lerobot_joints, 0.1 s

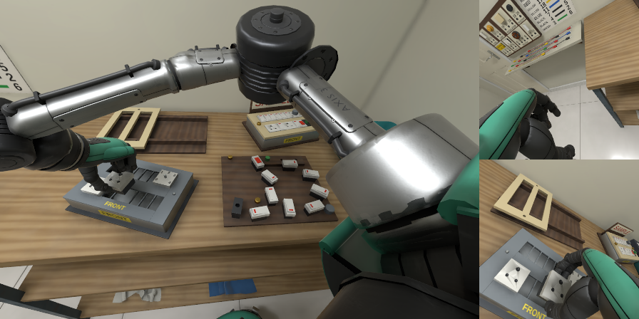R joints 113 12 -105 97 75 -101 130, 493 -6 101, 0 0 -100, 67 -74 0, 41, tips 16 19 124, 24 75 125, 6 75 125, -10 42 56, -22 42 51. L joints 81 107 -62 106 98 -63 0, 422 520 195, 0 0 -100, -100 0 0, 33, tips 15 -13 124, 15 -80 126, 6 -43 74, -10 -40 66, -21 -39 60. Torso joints 229. Base. Head -35 37. Camera 133 -50 435, 56 -46 -68, -57 -82 8
{"right_j1.pos": 113.1, "right_j2.pos": 11.7, "right_j3.pos": -105.1, "right_j4.pos": 96.6, "right_j5.pos": 75.2, "right_j6.pos": -100.7, "right_j7.pos": 130.2, "right_grip.pos": 42, "right_thumb_x.pos": 15.6, "right_thumb_y.pos": 19.1, "right_thumb_z.pos": 124.3, "right_index_x.pos": 23.9, "right_index_y.pos": 74.8, "right_index_z.pos": 125.0, "right_middle_x.pos": 6.4, "right_middle_y.pos": 75.0, "right_middle_z.pos": 124.8, "right_ring_x.pos": -10.0, "right_ring_y.pos": 42.5, "right_ring_z.pos": 56.2, "right_little_x.pos": -21.9, "right_little_y.pos": 41.8, "right_little_z.pos": 51.2, "left_j1.pos": 81.3, "left_j2.pos": 107.4, "left_j3.pos": -61.9, "left_j4.pos": 105.7, "left_j5.pos": 98.2, "left_j6.pos": -63.0, "left_j7.pos": 0.1, "left_grip.pos": 35, "left_thumb_x.pos": 15.3, "left_thumb_y.pos": -13.4, "left_thumb_z.pos": 124.2, "left_index_x.pos": 15.0, "left_index_y.pos": -80.3, "left_index_z.pos": 125.5, "left_middle_x.pos": 6.0, "left_middle_y.pos": -43.4, "left_middle_z.pos": 74.1, "left_ring_x.pos": -9.7, "left_ring_y.pos": -40.4, "left_ring_z.pos": 66.1, "left_little_x.pos": -21.3, "left_little_y.pos": -39.1, "left_little_z.pos": 59.6, "t1.pos": 229.2, "forward.pos": 0.0, "left.pos": 0.0, "turn_left.pos": 0.0, "pan.pos": -35.3, "tilt.pos": 36.7}

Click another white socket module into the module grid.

{"right_j1.pos": 112.4, "right_j2.pos": 11.6, "right_j3.pos": -105.6, "right_j4.pos": 96.6, "right_j5.pos": 74.3, "right_j6.pos": -100.1, "right_j7.pos": 130.7, "right_grip.pos": 27, "right_thumb_x.pos": 16.7, "right_thumb_y.pos": 29.4, "right_thumb_z.pos": 122.9, "right_index_x.pos": 23.4, "right_index_y.pos": 69.8, "right_index_z.pos": 124.9, "right_middle_x.pos": 6.1, "right_middle_y.pos": 70.8, "right_middle_z.pos": 123.8, "right_ring_x.pos": -10.5, "right_ring_y.pos": 42.0, "right_ring_z.pos": 56.6, "right_little_x.pos": -21.4, "right_little_y.pos": 41.3, "right_little_z.pos": 51.4, "left_j1.pos": 81.4, "left_j2.pos": 107.5, "left_j3.pos": -61.9, "left_j4.pos": 105.7, "left_j5.pos": 98.2, "left_j6.pos": -63.0, "left_j7.pos": 0.1, "left_grip.pos": 35, "left_thumb_x.pos": 15.3, "left_thumb_y.pos": -12.9, "left_thumb_z.pos": 124.2, "left_index_x.pos": 14.9, "left_index_y.pos": -81.1, "left_index_z.pos": 125.2, "left_middle_x.pos": 6.0, "left_middle_y.pos": -43.6, "left_middle_z.pos": 74.6, "left_ring_x.pos": -9.7, "left_ring_y.pos": -40.4, "left_ring_z.pos": 66.7, "left_little_x.pos": -21.1, "left_little_y.pos": -39.0, "left_little_z.pos": 60.1, "t1.pos": 229.2, "forward.pos": 0.2, "left.pos": 0.1, "turn_left.pos": 0.0, "pan.pos": -35.4, "tilt.pos": 36.7}
